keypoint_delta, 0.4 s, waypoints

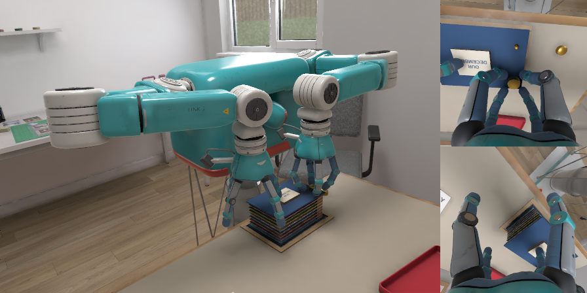R 42 359 579, 0 100 0, 78 0 62, 126, tips 0 -73 123, 72 0 123, 0 73 123, -72 0 123. L 183 359 652, 0 100 0, 6 0 100, 31, tips 0 22 123, 22 0 123, 0 -22 123, -22 0 123. Base. Camera 1308, -3 36 93, 100 8 0

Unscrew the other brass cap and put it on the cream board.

R501501500501499502494501497t500500500m500496502 L501502500497499490503500512t500494500i493500500m500507500r506500500 B500500500
